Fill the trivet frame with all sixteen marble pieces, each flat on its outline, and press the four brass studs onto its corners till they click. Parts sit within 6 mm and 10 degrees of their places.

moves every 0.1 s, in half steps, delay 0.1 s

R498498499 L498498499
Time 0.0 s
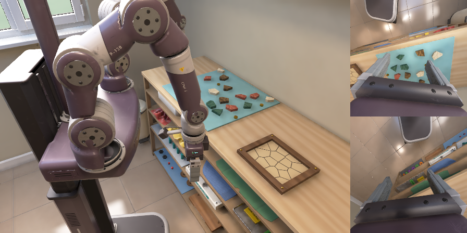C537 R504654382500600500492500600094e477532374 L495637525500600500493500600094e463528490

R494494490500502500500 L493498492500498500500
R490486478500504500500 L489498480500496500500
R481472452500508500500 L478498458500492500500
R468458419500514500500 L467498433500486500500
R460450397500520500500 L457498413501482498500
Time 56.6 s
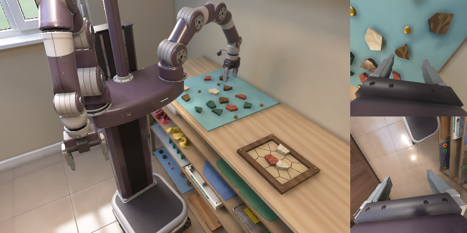C537 R421649384501600500592500539094e417531418 L573680583500600499577501563074e537575546

L486518617503498499500
L488524597
L492524571
L496520539
L498516515
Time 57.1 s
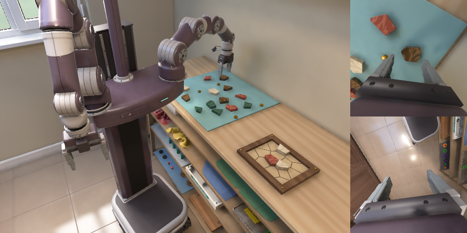C537 R421649384501600500592500539094e417531418 L570686606500600499577501564074e535593558

hold
hold
hold
hold
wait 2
L501498494
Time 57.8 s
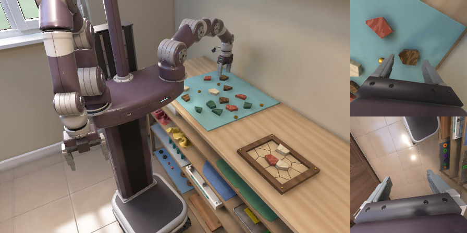C537 R421649384500600500592500539094e417531418 L570687606500600500577500564074e535594558

hold
hold
hold
L498506496
L499516495500498500500
L500522496
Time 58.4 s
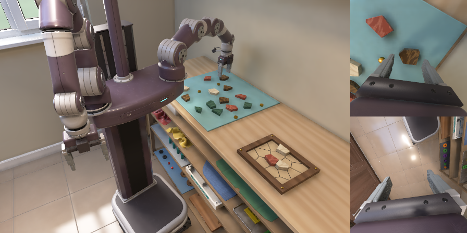C537 R421649384500600500592500539094e417531418 L570689606500600500577500564074e535595558

L499522497
L498518499
L498512499
hold
L499500497
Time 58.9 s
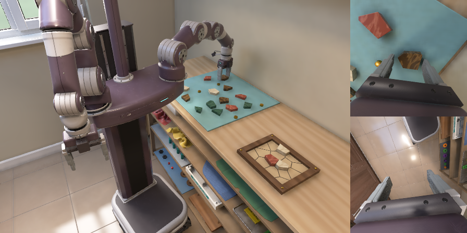C537 R421649384500600500592500539094e417531418 L570694605500600500576500565074e535599558

L499498497500500500480
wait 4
L498498499500500500495
hold
L499496497
L499492497
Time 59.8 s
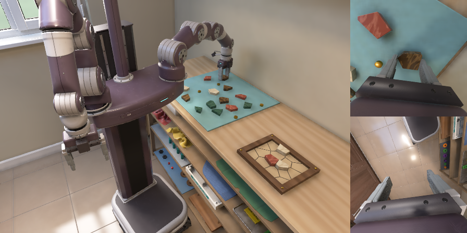C537 R421649384500600500592500539094e417531418 L570694605500600500576500565058e535599558

L501482498
L498474499
L498470499
L499474497
L499484497
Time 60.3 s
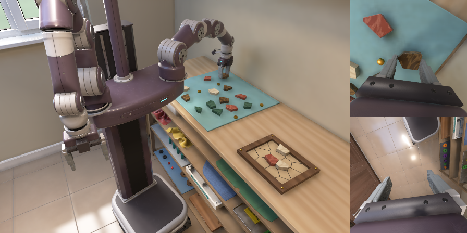C537 R421649384500600500592500539094e417531418 L570689606500600500576500565058e535594558

L499492497
hold
hold
hold
L500490484501504498500
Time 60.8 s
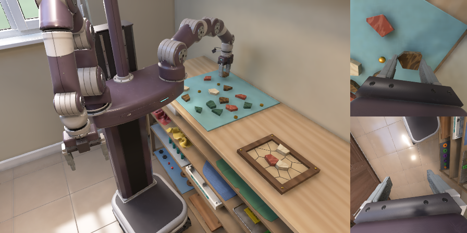C537 R421649384500600500592500539094e417531418 L571688605500600500576500565058e535594558

L502482464501510498500
L509470432500518500500
Re499500502 L514466400499526502500e518420453
L516470380499532502500
L516478371499536502500
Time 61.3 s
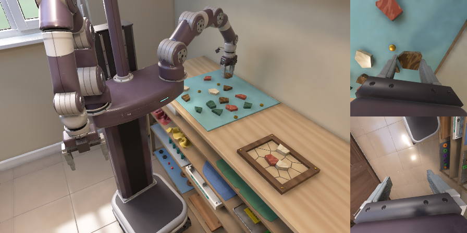C537 R421649384500600500592500539094e417531418 L574681582500600501589499546058e538576548

L517488369497536501500
L518496372497534501500
L518498372497534501500
L517498369498536499500
L517498369498536499500
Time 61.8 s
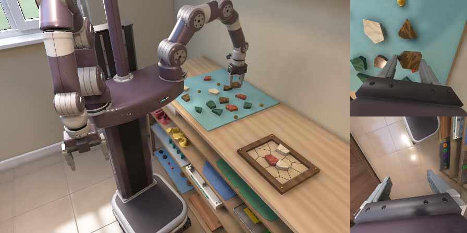C537 R422649384500600500592500539094e417531418 L579680551500600501598500518058e544566529

L516498371499536502500
L516498371499536502500
L519498370498534499500
L518498372498534499500
L516498371497536501500
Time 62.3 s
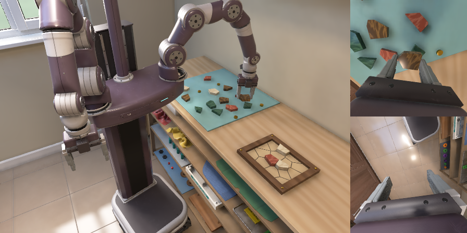C537 R422649384500600500592500539094e417531418 L584680517500600501599500485058e548562508

L519498370497536501500
L518498372498534499500
L518498372498534499500
L516498371497536501500
L518498372497536501500
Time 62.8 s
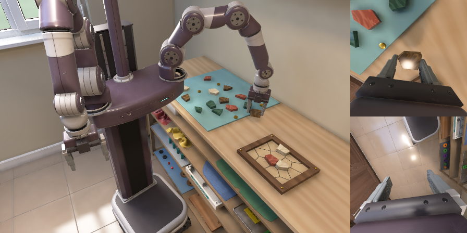C537 R422649384500600500592500539094e417531418 L590680482500600501589501454058e551564487

L518496372498534499500
L518498372498534499500
L517500374496534500500
L518506372496536500500
L518514376498534499500
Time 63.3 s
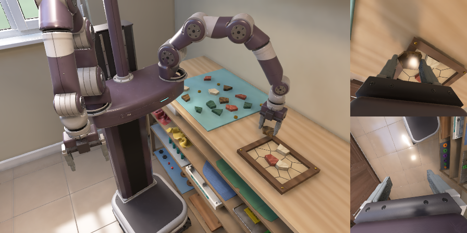C537 R422649383500600500592500539094e417531418 L595681448499600501569501428058e552572467

L514522400498528499500
L510524423498520499500
L504520456498512499500
L503514483
L501506498
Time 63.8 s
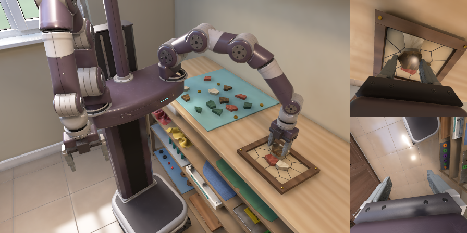C537 R422649383500600500592500539094e417531418 L598687431500600501557501418058e553583458

L500500500
hold
hold
hold
hold
L498498503
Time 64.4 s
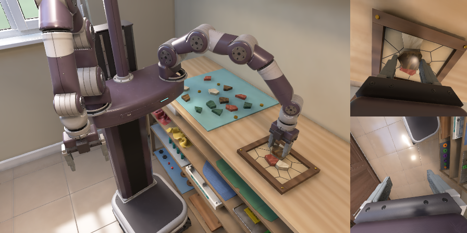C537 R422649383500600500592500539094e417531418 L598688431500600500557501418058e553584458

L497498505
hold
hold
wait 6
L499498502
L499502502
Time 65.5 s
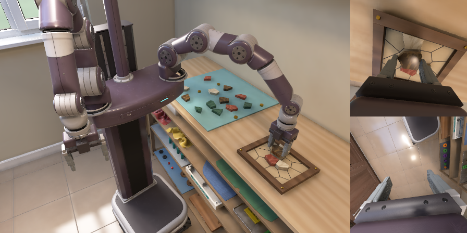C537 R422649383500600500592500539094e417531418 L598688431500600500557501418058e553584458

L499506502498500499500
L499508502
L499508502
L500508500
L498508499
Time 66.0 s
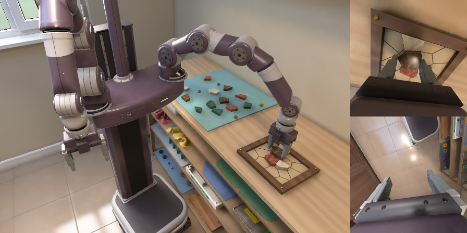C537 R422649383500600500592500539094e417531418 L598690431500600500557500418058e553586458

L498510499
L497510501
L497506501
L498504499
hold
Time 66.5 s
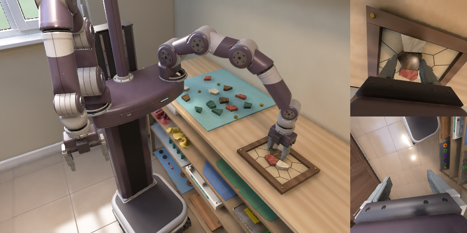C537 R422649383500600500592500539094e417531418 L598693431500600500557500418058e554588457

hold
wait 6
L499498502500500500514
L499498502500500500505
hold
hold
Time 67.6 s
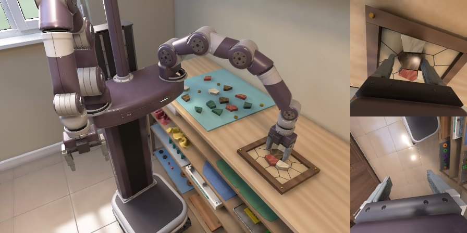C537 R422649383500600500592500539094e417531418 L598693431500600500557500418063e554588457

L497492501
L497480501
L497462501
L499440502
L496442502
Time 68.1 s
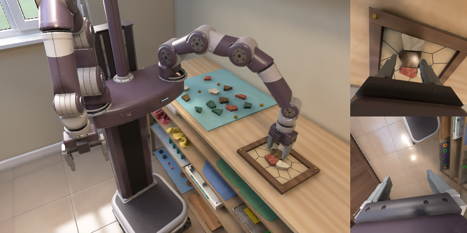C537 R422649383500600500592500539094e417531418 L598688431500600500557500418063e552582458

L496468502
hold
hold
hold
hold
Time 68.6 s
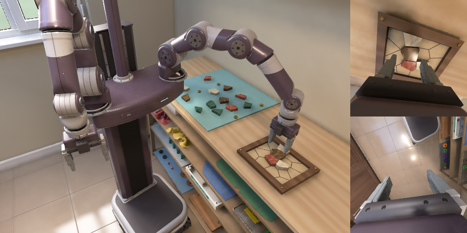C537 R422649383500600500592500539094e417531418 L598682431500600500557500418063e552579458

B498496500
B491485500
B484473499
B480466499
B480466499
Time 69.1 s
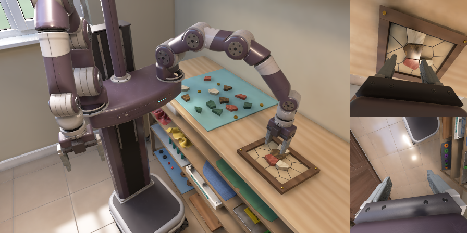C537 R410649382500600500592500539094e405531417 L587682429500600500557500418063e540578457

B486476499
hold
hold
hold
hold
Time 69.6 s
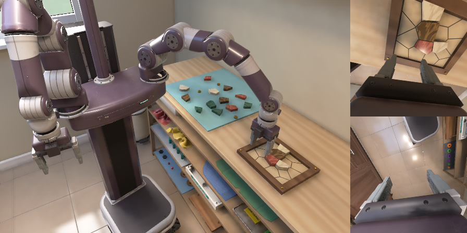C537 R403649381500600500592500539094e398530416 L580682428500600500556500417063e533580456

hold
hold
hold
hold
hold
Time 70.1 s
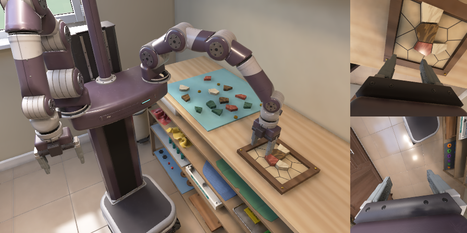C537 R402649381501600500592499539094e398531416 L579682428500600500556500417063e533579456

hold
L492494514500498500509
L484492532500494500500
L473492563500490500500
L463492589500486500500
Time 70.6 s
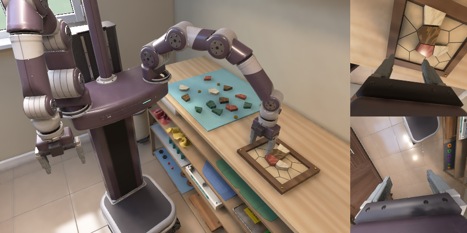C537 R403649381500600500592500539094e398531416 L577681433500600500559500419072e532574459

L457492607500482500500
L453494614500480500500
L451496617502480501500
L451498617502482501500
L452500616502482501500
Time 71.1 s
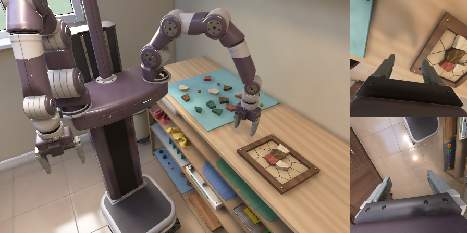C537 R403649381500600500592500539094e398531416 L565680462501600499572499430072e529562476

L452500616502480501500
L452500616502480501500
L451502617502480501500
L452510616503480502500
L455516610503482502500
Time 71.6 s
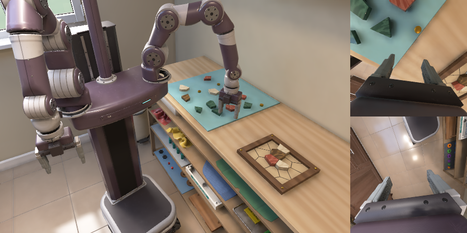C537 R403649381500600500592500539094e398531416 L551681496501600499584499446072e525558495

L461522593502484501500
L471524571502488501500
L484520539
L494514515
L498508503
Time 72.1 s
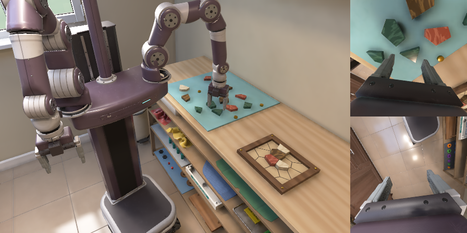C537 R403649381500600500592500539094e398531416 L545686511500600499589500454072e525562507

hold
hold
hold
L500506500500498500500
L503516499
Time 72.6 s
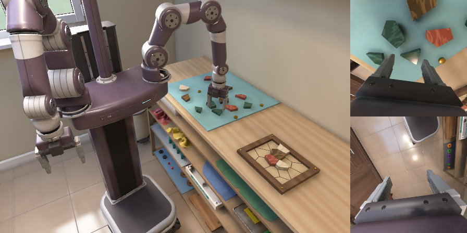C537 R403649381500600500592500539094e398531416 L545687512500600500589500454072e526563507

L503522499500498500500
L501522498
L498518499
L498512499
hold
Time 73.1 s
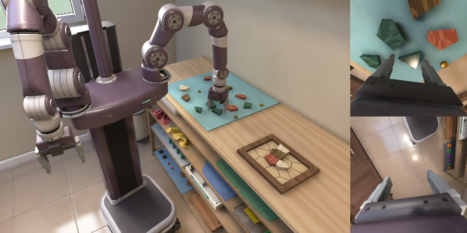C537 R403649381500600500592500539094e398531416 L545693511499600500589500455072e529567507

L499500502
hold
L498500499501500498480
L498498499
L498498499500500500500
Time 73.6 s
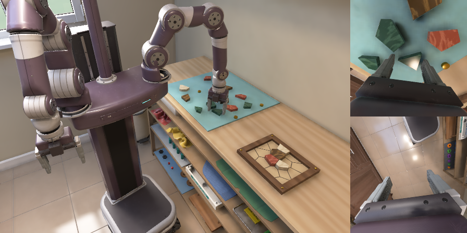C537 R403649381500600500592500539094e398531416 L545693511500600500589500455054e529568507

hold
hold
L500498500500500500497
L500496500
L498494499
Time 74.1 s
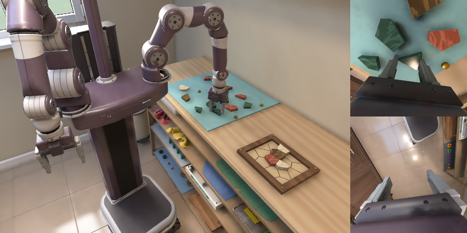C537 R403649381500600500592500539094e398531416 L545693511500600500589500455054e529568507

L497486501
L497478501
L498474499
L498476499
L498482499
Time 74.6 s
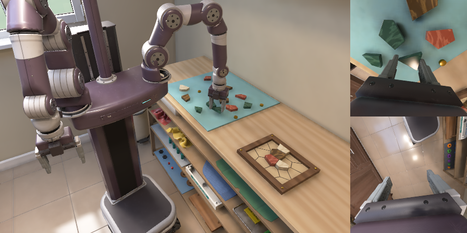C537 R403649381500600500592500539094e398531416 L545688511500600500589500455054e527563507

L500488500
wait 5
L498498499
hold
hold
L505492487500498500500
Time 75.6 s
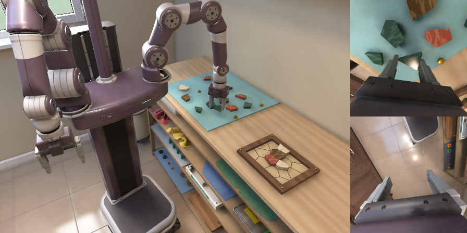C537 R403649381500600500592500539094e398531416 L545687511500600500589500455054e526562506

L515484469500494500500
L534474441500488500500
L550470416500482500500
L560474398498480499500
L564480392498480499500
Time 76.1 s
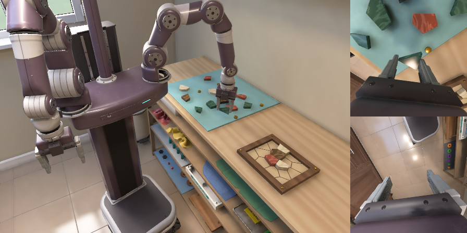C537 R403649381500600500592500539094e398531416 L556681494500600501594500466054e528560494

L569486387498478499500
L568494389498478499500
L565498390498478499500
L566500388498478499500
L568506389497478498500
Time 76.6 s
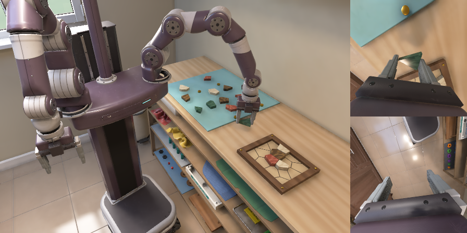C537 R403649381500600500592500539094e398531416 L577681461500600501599500488054e534567475

L565514394497478498500
L552520412498482499500
L539524435498488499500
L521520464497492498500
L507514488
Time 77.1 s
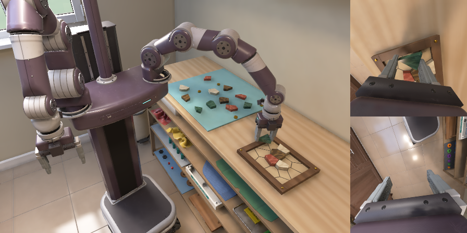C537 R403649381500600500592500539094e398531416 L588686444499600501600501501054e539583464

L501506498
hold
hold
hold
hold
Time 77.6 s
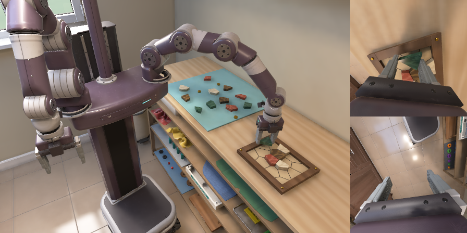C537 R403649381500600500592500539094e398531416 L588687444500600500600500501054e539584464

hold
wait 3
L499500502
L499504502
L497506501
L497508501
